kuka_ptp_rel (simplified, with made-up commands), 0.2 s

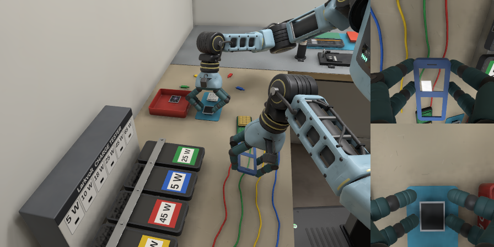R joints 36 42 -36 99 -113 90 -129, 496 -186 18, 8 33 -94, 97 -26 -1, 33, tips 19 -25 110, 19 25 110, -19 24 110, -19 -25 110. L joints 60 46 -70 128 57 -90 -114, 421 103 69, 30 -11 -95, 94 -14 31, 40, tips 18 28 130, 19 -29 131, -19 -29 131, -19 28 131. Torso joints 637. Base. Camera 541 599 577, 3 -79 -61, -100 1 -6

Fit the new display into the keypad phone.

R: PTP_REL {A1 -0.07, A2 -0.04, A3 -0.12, A4 -0.18, A5 -0.09, A6 -0.22, A7 -0.12}
R: GRIP(31.7)
R: SET_index({index_x 0.0, index_y -0.6, index_z -0.7})
R: SET_middle({middle_x 0.0, middle_y -0.1, middle_z -0.7})
R: SET_ring({ring_x 0.0, ring_y 0.6, ring_z -0.7})
L: GRIP(25.2)
